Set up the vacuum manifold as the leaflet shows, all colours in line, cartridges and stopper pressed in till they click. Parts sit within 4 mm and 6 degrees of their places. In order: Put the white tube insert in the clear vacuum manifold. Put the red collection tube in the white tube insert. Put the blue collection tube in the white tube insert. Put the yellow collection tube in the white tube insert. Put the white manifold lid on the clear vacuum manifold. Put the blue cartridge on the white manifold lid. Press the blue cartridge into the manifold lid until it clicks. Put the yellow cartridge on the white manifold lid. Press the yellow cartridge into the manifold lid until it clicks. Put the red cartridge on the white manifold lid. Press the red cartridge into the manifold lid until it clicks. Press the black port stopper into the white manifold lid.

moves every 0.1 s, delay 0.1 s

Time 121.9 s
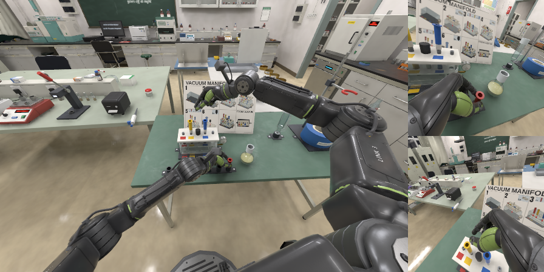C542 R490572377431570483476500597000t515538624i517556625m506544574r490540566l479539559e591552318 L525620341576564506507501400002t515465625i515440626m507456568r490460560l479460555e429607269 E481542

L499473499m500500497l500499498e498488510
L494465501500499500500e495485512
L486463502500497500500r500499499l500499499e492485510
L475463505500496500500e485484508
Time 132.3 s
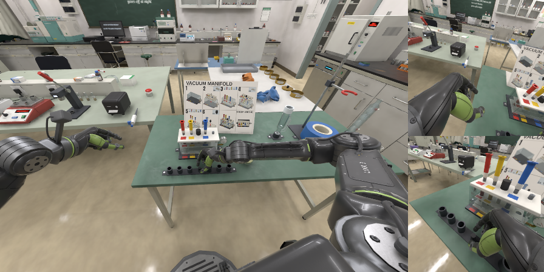C542 R493628340454586480459500591013t515527624i515566626m506544574r490540566l479539559e598568312 L421584336558571540556501417020t515478625i515428626m506456574r490460566l479461560e375582233 E481542

Ri500494500
Rt500504500i500494500
Rt500503500i500494500
Rt500504500i501494500
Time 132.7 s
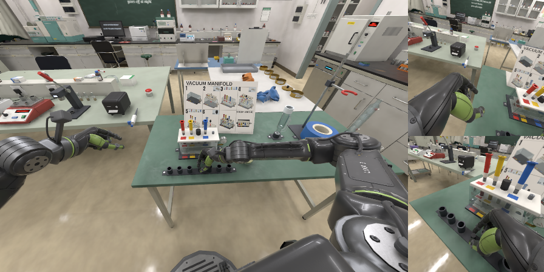C542 R493628340454587480459500591004t515532624i516559626m506544574r490540566l479539559e598568312 L421584336558571540556501417020t515478625i515428626m506456574r490460566l479461560e375582233 E481542

Rt501501500i501496499
Rt501506498i501493497m500500498r500500498l500500499
Rt501507498i501492497m500500497r500500497l501500497
Rt500510497i501491497m500500497
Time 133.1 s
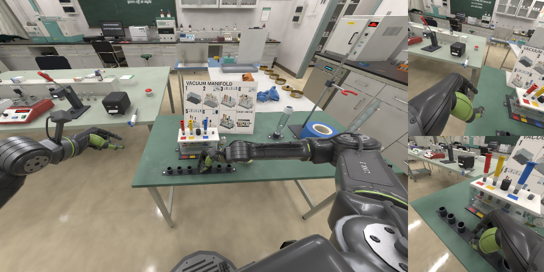C542 R493628340454587480459500591003t515533625i516556626m506544574r490540565l479539559e598568312 L421584336558571540556501417020t515478625i515428626m506456574r490460566l479461560e375582233 E481542

Rm500500497r500500497
Rm500500497r500500497l500500498
Rt501508498m500500497l500500498
R500497499m500500497r500500497l500500498
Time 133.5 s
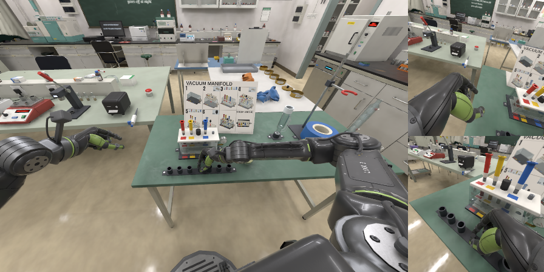C542 R493628340454587480459500591002t514533624i516556626m506544570r491540562l479539556e598568312 L421584336558571540556501417020t515478625i515428626m506456574r490460566l479461560e375582233 E481542

R500485499500501500500
R502471501500503500500m500500497r499501498l500501498
R507460505500508500500
R511453510500513500500
